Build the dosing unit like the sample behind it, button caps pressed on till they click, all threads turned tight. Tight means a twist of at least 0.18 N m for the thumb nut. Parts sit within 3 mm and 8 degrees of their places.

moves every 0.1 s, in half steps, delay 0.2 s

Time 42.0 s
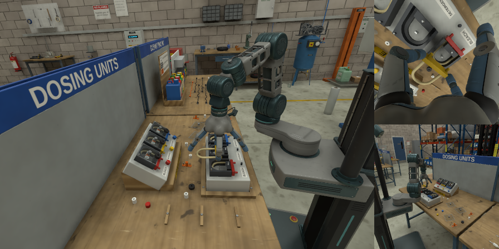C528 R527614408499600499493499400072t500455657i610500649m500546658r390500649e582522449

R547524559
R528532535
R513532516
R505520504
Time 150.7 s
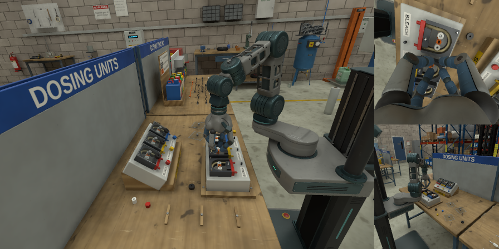C528 R526615413500600500416500554023t500479657i520500657m500521657r480500658e581522449

B499500510
B499500517
B500500514
hold
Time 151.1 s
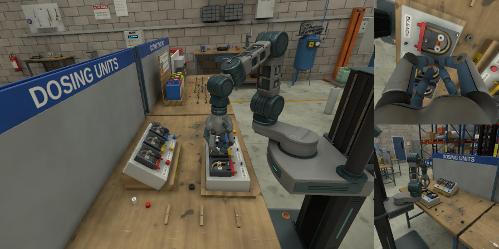C528 R527615411500600500415500553023t500479657i520500657m500521657r480500658e581522449

hold
hold
hold
hold
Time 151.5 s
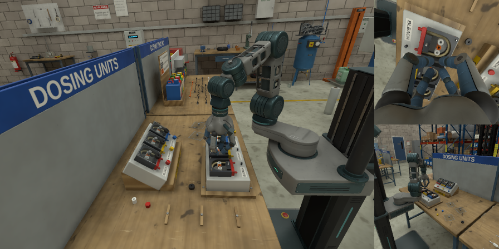C528 R527615409500600500414500551023t500479657i520500657m500521657r480500658e580522448

B500500499
B500500492
B501500485
B501500484
hold
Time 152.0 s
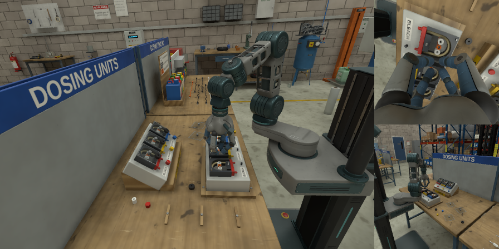C528 R527615409500600500415500552023t500479657i520500657m500521657r480500658e581522448

hold
hold
hold
hold
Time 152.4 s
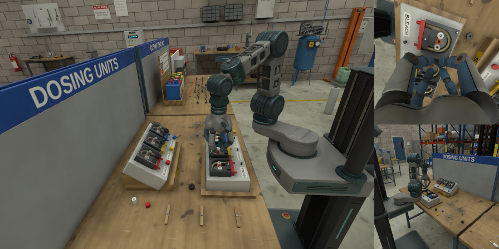C528 R526615413500600500416500554023t500479657i520500657m500521657r480500658e581522450

B500500505
B499500513
B499500517
hold
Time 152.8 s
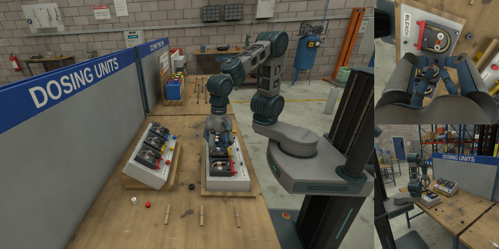C528 R526615412500600500416500554023t500479657i520500657m500521657r480500658e581522449

hold
hold
hold
hold
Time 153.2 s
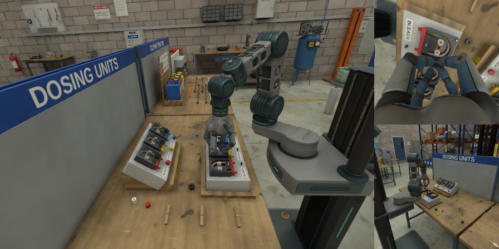C528 R527615409500600500414500551023t500479657i520500657m500521657r480500658e580522448

hold
B500500496
B501500489
B501500484
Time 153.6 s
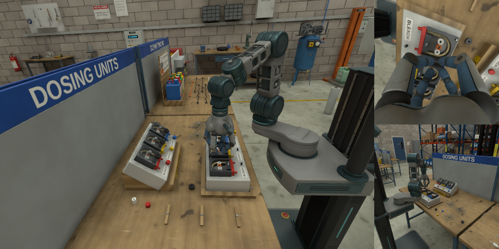C528 R527615409500600500414500551023t500479657i520500657m500521657r480500658e580522448

B500500488
hold
hold
hold
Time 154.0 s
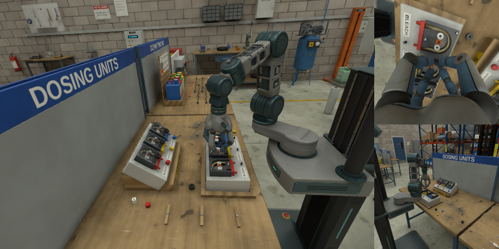C528 R526615413500600500416500554023t500479657i520500657m500521657r480500658e581522449

hold
hold
B500500502
B500500509
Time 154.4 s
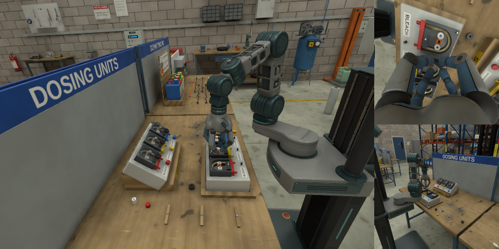C528 R526615413500600500416500554023t500479657i520500657m500521657r480500658e581522449

B499500516
B499500515
hold
hold
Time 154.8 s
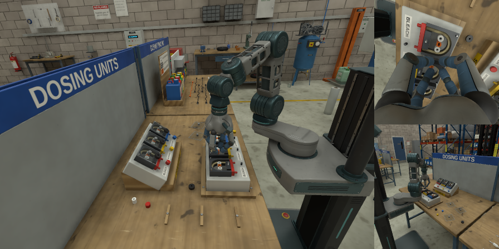C528 R526615410500600500415500552023t500479657i520500657m500521657r480500658e581522448

hold
hold
hold
B500500494
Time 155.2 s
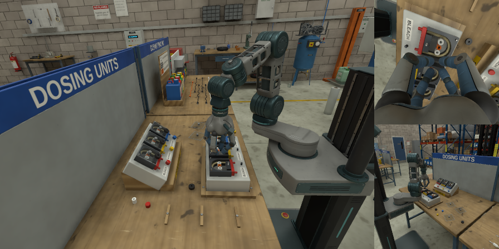C528 R527615409500600500414500551023t500479657i520500657m500521657r480500658e580522448

B501500486
B501500484
B500500491
hold
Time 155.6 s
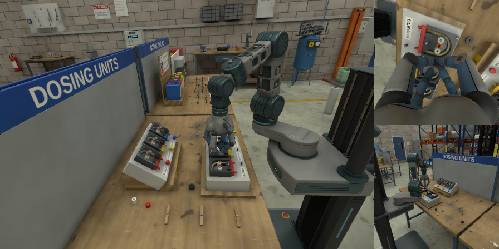C528 R527615411500600500415500553023t500479657i520500657m500521657r480500658e581522449

hold
hold
hold
hold
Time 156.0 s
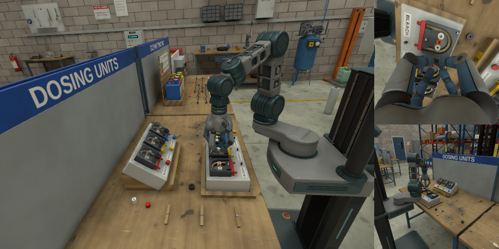C528 R526615412500600500416500554023t500479657i520500657m500521657r480500658e581522449

B502500501
B513500509
B528500520
B540501530
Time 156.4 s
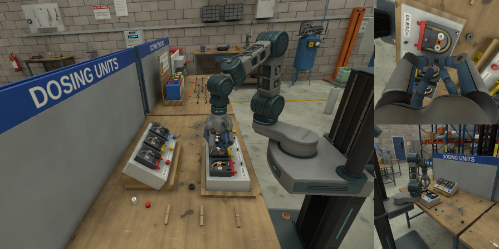C528 R526615412500600500416500554023t500479657i520500657m500521657r480500658e581522449

B542501533
B536501527
B521501515
hold
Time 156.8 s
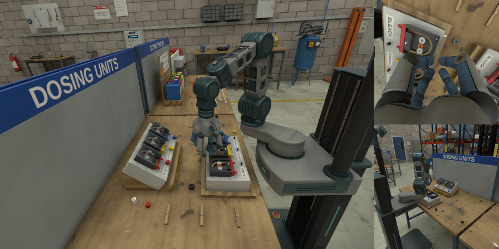C528 R512615405500600500412500547023t500479657i520500657m500521657r480500658e564522446

hold
hold
hold
hold
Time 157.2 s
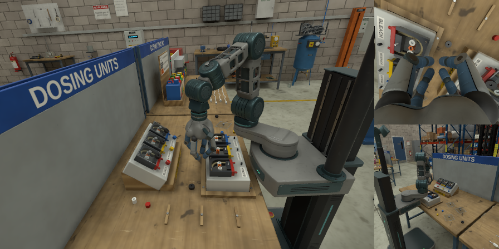C528 R507615402500600500411500545023t500479657i520500657m500521657r480500658e558522445

hold
hold
hold
R487494493500502500500t500499500i502500500m500501500r498500500
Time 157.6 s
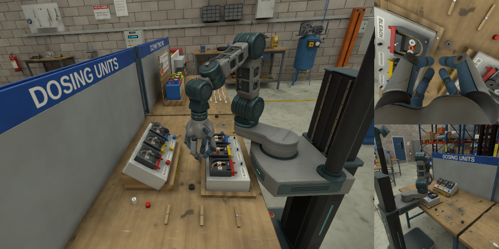C528 R507615402500600500411500545023t500479657i520500657m500521657r480500658e558522445

R471488484502504499500
R446488470504508500500
R426490458507512501500
R404494446507516501500
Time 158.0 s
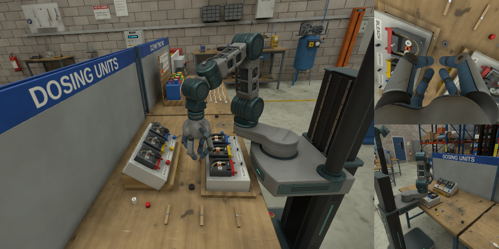C528 R503614400500600501412500547024t500478657i522500657m500521657r478500658e556522443

R390498440507518501500
R382502440510520502500
R382506442511520503500
R379512446509520504500
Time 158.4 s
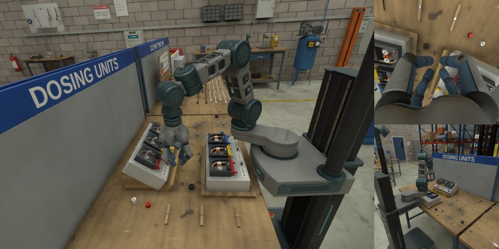C528 R482612389501600506418497557025t500478657i522500657m500522657r478500658e540526428

R378518453509520504500
R397524468509516504500
R422526480506512503500
R434526490505510504500
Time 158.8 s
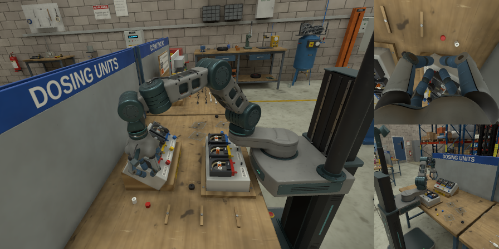C528 R457615379502599513427493568025t500478657i522500657m500522657r478500658e519538406

R441538499505510504500
R448556505506508503500
R463570511
R481578508504502503500
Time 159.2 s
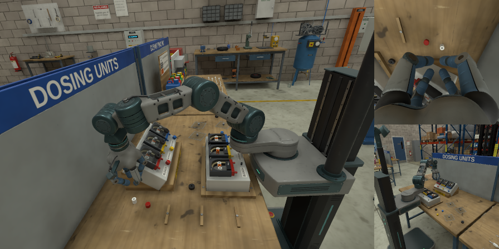C528 R443623377502599516433490573025t500478657i522500657m500522657r478500658e507549391

R495572507
R500556500
R499534498
R500514500498500501500e498512513
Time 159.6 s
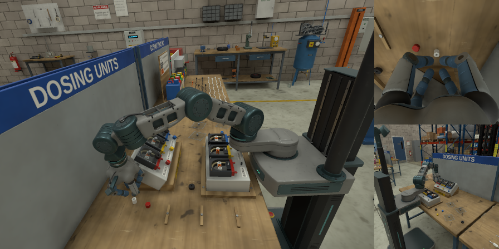C528 R440638378502598518434487574025t500478657i522500657m500522657r478500658e502558391

Re498508510
hold
hold
R500508500
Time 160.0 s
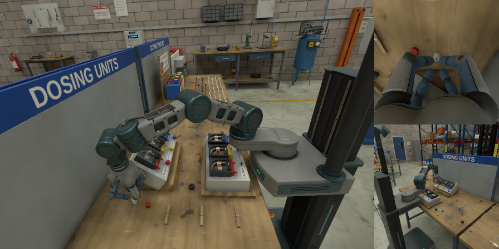C528 R440641378501598518434487574025t500478657i522500657m500522657r478500658e502560394

R500522500
R500532500498500501500
R500532500
R501524502
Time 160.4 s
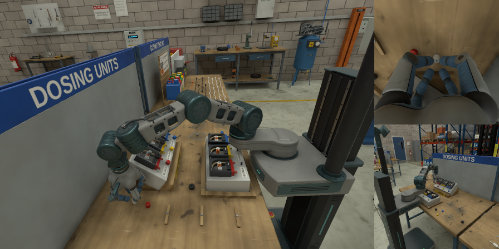C528 R440644378501598518434488574025t500478657i522500657m500522657r478500658e502561394

R500516500
R500508500
hold
hold
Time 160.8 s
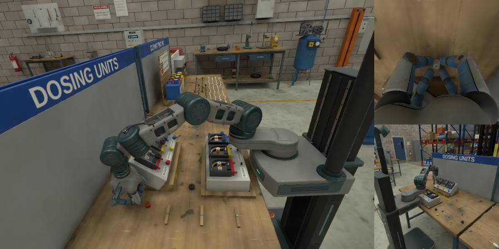C528 R440649378501599517434488574025t500478657i522500657m500522657r478500658e501563395

hold
Rt500501500i499500500m500499500r501500500
Rt500505500i495500500m500495500r505500500
R500500500502500499500
Rt500505500i495500500m500495500r505500500
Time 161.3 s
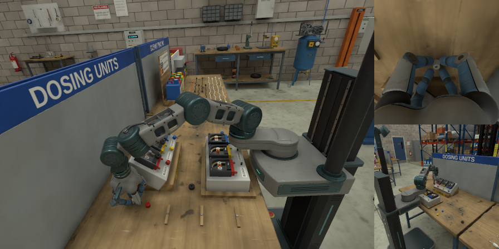C528 R440649378501599517434488574024t500479657i522500657m500521657r478500658e501563395

Rt500505500i495500500m500495500r505500500
Rt500505500i495500500m500495500r505500500
Rt500499500i497500500m500500499r506500500
Rt500503498i496500497m500495497r505500497
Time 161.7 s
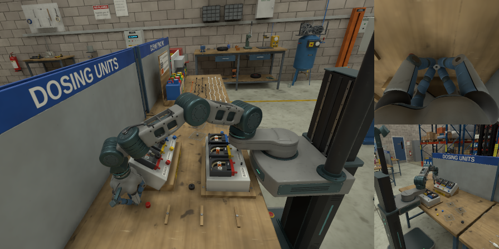C528 R440649378501598518434488574013t500484658i517500658m500516658r484500658e501563394

Rt500506497i491500495m500490495r509500495
Rt500509495i487500492m500486493r512500492
Rt500508496i487500493m500487494
R500492500i488500494m500488494r511500494
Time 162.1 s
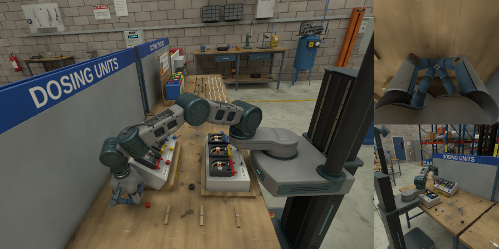C528 R440649378501598518434488574012t500485657i516500657m500515657r485500658e501563394

R499476498
R510464493499494498500
R527458479499486498500
R552454479497474499500
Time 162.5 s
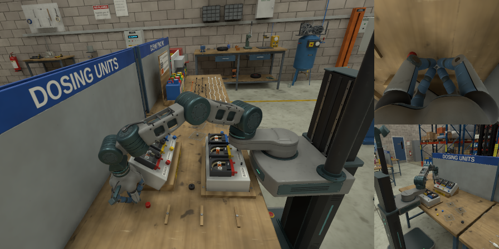C528 R440645378501598517434488574011t500486657i515500657m500515657r485500657e501562394

R580452489495460498500
R602450510494448497500
R612452529495442496500
R615456543496440497500
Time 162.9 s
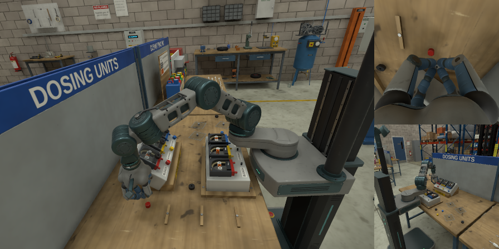C528 R453636375498599515418490557011t500486657i515500657m500515657r485500657e510551398

R613460556496440497500
R610464564496440497500
R608468568497442499500
R606470573499442498500
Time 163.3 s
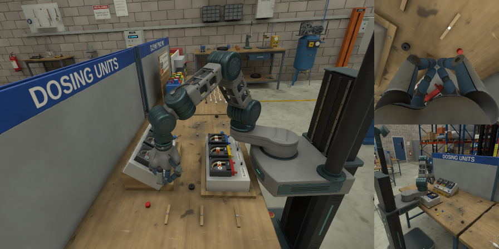C528 R476627384493599510402491517011t500486657i515500657m500515657r485500657e529533415

R604470578500444500500
R603474579500444500500
R604478581503444501500
R599484581503446501500
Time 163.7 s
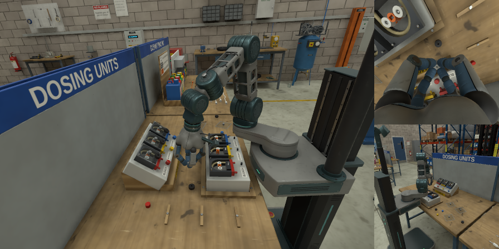C528 R498621399488599505404489476011t500486657i515500657m500515657r485500657e551523436

R595490581504448503500
R586498574504454503500e596504583
R572508559503462501500e583502556
R551518541503472501500e559498526
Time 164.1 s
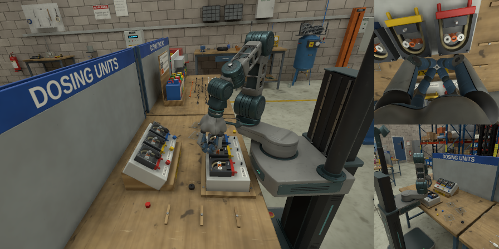C528 R519618416483599501420487441011t500486657i515500657m500515657r485500657e573522459

R525526521502484499500e527496504
R509524509e507496492
R504512503e501498493
R503502501500500500500
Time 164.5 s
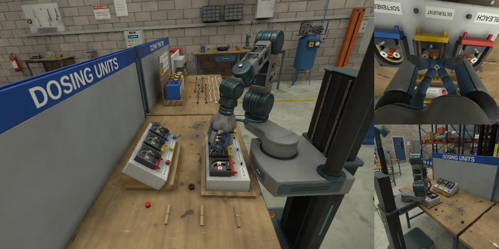C528 R528622423483598499432487428011t500486657i515500657m500515657r485500657e585521466

R500500500
hold
R499500498
R500502496
R500506496
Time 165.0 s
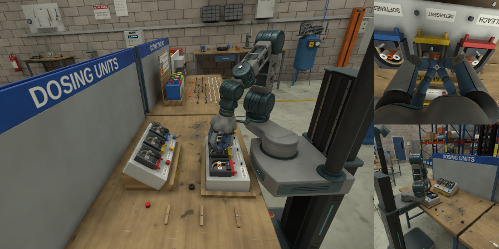C528 R528623424483598499432488428011t500486657i515500657m500515657r485500657e585521465

R501510497e500498491
R500510500e502498490
R501510502e500500491
R500510500
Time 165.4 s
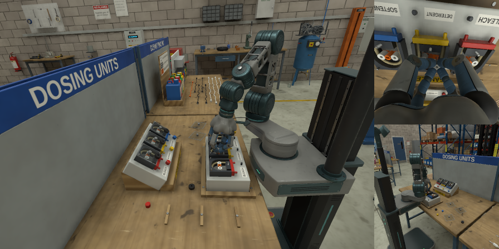C528 R528624423483599499432488428011t500486657i515500657m500515657r485500657e585521464

hold
Rt500507497m501487494
hold
Rm501487494
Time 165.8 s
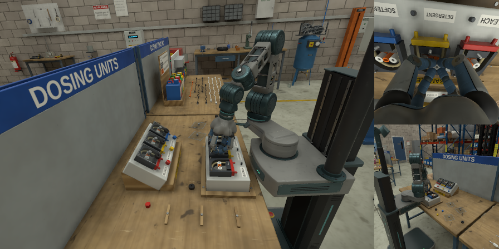C528 R528626423483598499432488428011t500486657i515500657m500515657r485500657e585521463

Rt500504498i493500496m501492496r506500497
R500498500500502500500t500501499i499500499m500499499r501500499
R500496500t500498500i502500500m500502500r498500500
Rt500496500i504500500m500504500r496500500
R500500500501498502500m500504500
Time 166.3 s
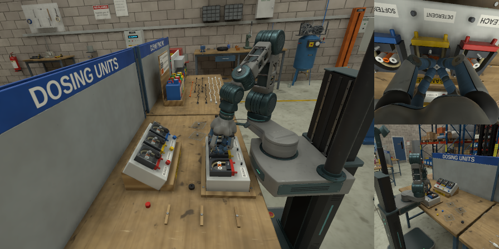C528 R529625423483599499432488428012t500485657i516500657m500516658r485500657e585521463

R500500500
Rt500498500r498500500
Ri501500500
hold
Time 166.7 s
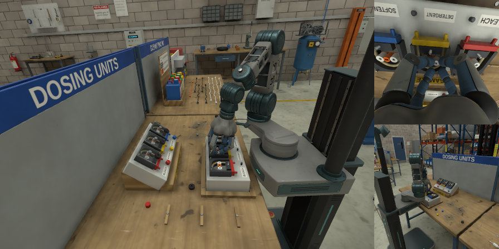C528 R528625423482598500432487428020t500481657i519500657m500520658r481500657e585521463

R500492500t500490500i510500500m500509500r490500500
R500476500t500490500i511500500m500510500r489500500
R498462505
R497458520499504498500
R490462541498508496500
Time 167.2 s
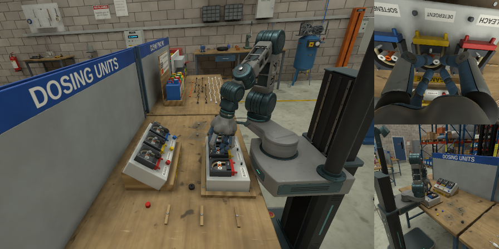C528 R528623423482598500432487428034t500473657i526500657m500526658r474500657e586521464

R480474569497512495500
R472490596498518492500
R465504618498522492500
R463514628498524492500
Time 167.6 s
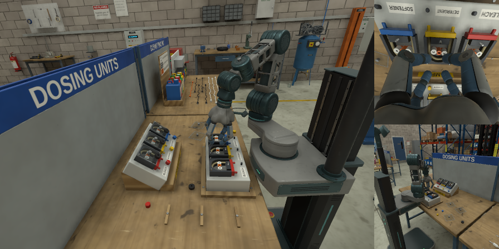C528 R526615432484599499428488431041t500470657i531500657m500530658r469500657e592522467

R462520630498526492500
R464526630500526491500
R464534630500526491500
R463542628501524493500
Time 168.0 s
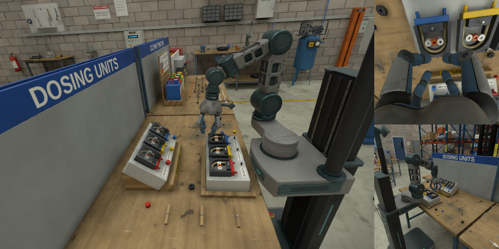C528 R519617458491600499417491445041t500470657i531500657m500530658r469500657e590521463

R464550625501524493500e420526542
R466558612502522495500
R474566593502518495500
R480566565503514496500
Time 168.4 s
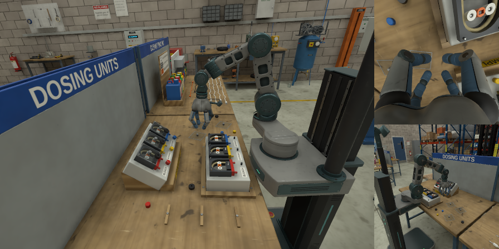C528 R512626485497600498408497461041t500470657i531500657m500530658r469500657e574524469

R488558533504508498500
R495542512
R497520499
hold
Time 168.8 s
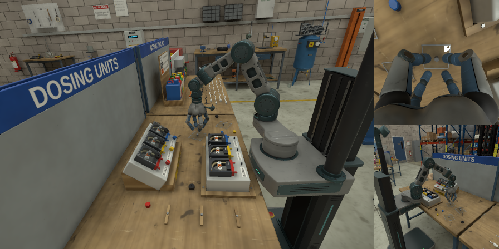C528 R508639500501600499404500470041t500470657i531500657m500530658r469500657e561531477

R499500498
hold
hold
R497514499t500503500i497500500m500496500r503500500
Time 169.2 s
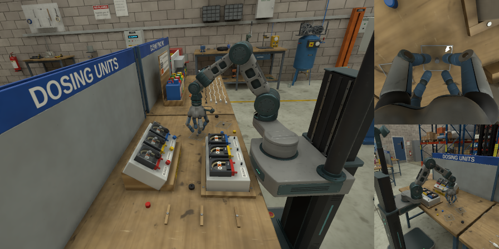C528 R508642500500600500404500471041t500470657i531500657m500530658r469500657e560532478

R496526497t500504500i496500500m500494500r504500500
R496532497r504500500
R499530498t500504500i496500500m500494499r504500500
R500522500t500504500i496500500m500494499r504500500
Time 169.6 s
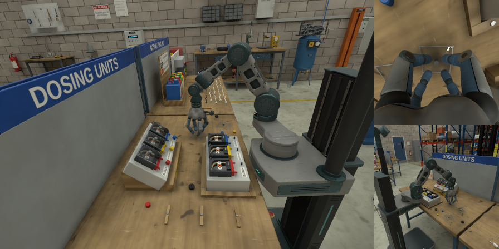C528 R507645500500600500404500470035t500473657i528500657m500526658r472500657e558533478

R502512499t500504500i496500500m500495500r504500500
R500504500501502502500t500504500i496500500m500496500r504500500
Rt500504500i496500500m500496500r504500500
Rt500504500i496500500m500495500r504500500
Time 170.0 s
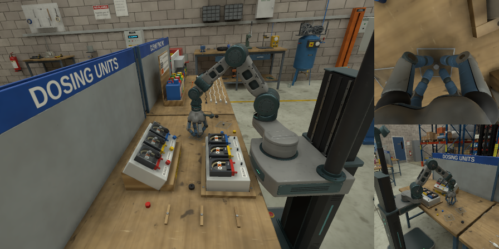C528 R507649499500600500404500471024t500477657i524500657m500520657r476500657e555534479

Rt500504500i496500500r504500500
Rt500504500i496500500m500496500r505500500
Rt500504500i496500500m500495500r505500500
Rt500504500i496500500r505500500
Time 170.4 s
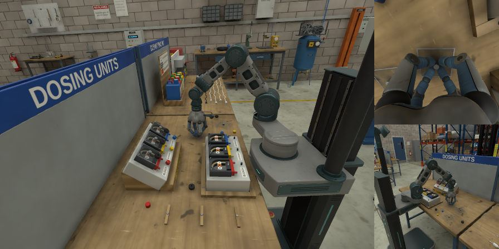C528 R507649500500600500404500471015t500482657i519500657m500516657r481500657e555534479

R500500500500498500500t500499500i496500500m500501500r505500500
Rt500499500i496500500m500501499r501500500
Ri498500500
Rt500507498i493500497m500490496r508500496
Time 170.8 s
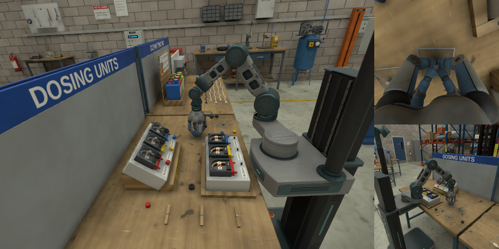C528 R507649500500600500404500471013t500484658i515500657m500515658r485500658e556534479

Rt500512495i486500492m500482492r516500492
Rr516500491
Ri486500492
R500492500t500510495r515500492
R500476500
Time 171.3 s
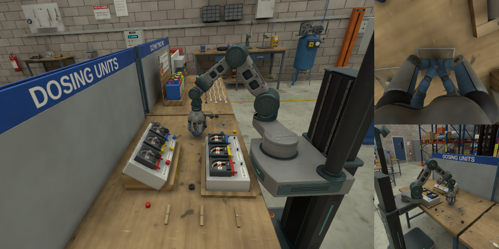C528 R507649500500600500404500470009t500485657i514500657m500513657r486500657e556534479

R502454495500504500500
R506436486500510500500
R515424468500522500500
R528418445500540500500t500511494i485500491m500483490r517500491
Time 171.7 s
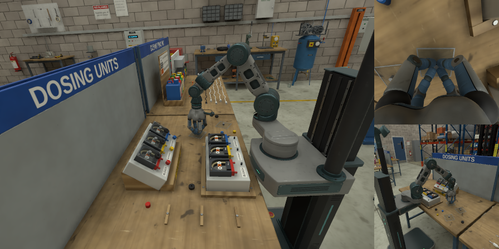C528 R507644499500600500404500472009t500485657i514500657m500513657r486500657e558532478

R537420424499554498500t500513493i483500490m500480488r519500489
R544428411499562498500t500514492i481500489m500478487r521500488
R545438404499568498500
R549446400499572498500
